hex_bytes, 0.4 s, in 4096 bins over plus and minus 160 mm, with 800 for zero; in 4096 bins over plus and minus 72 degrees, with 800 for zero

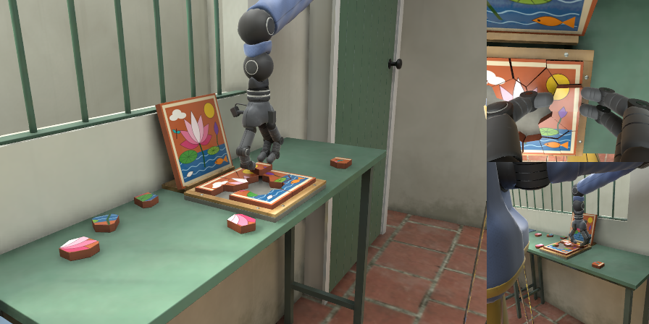R 35 343 1126, 0 100 1, 59 -1 81, 43, tips 0 -35 160, 15 30 160, -15 31 160. Base. Camera 1189, -1 28 96, 100 2 0

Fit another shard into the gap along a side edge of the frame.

7FB7FE867800800800D0B800800800800800800800800800800800800
